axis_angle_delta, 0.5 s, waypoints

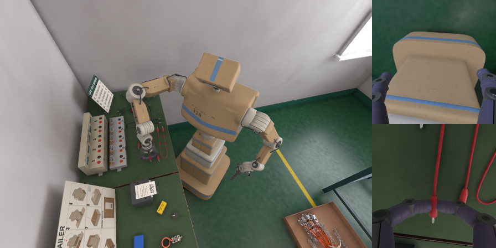R 438 -203 832, 5 3 -100, -83 56 -3, 4, tips 0 -11 129, 0 10 130. L 26 314 501, -13 -23 -96, 99 7 -15, 126, tips 0 75 146, 0 -74 147. Base. Camera 740 268 1890, -51 -33 -80, -57 82 2

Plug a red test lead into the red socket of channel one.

right position: 6.0 -6.1 9.1; rotation: -0.61 -0.43 0.66 32.6; gripper: 0.0; thumb: 0.0 1.3 -1.0; index: 0.0 -2.2 -1.5
left position: 0.0 0.0 0.0
base: 0.0 0.0 0.0
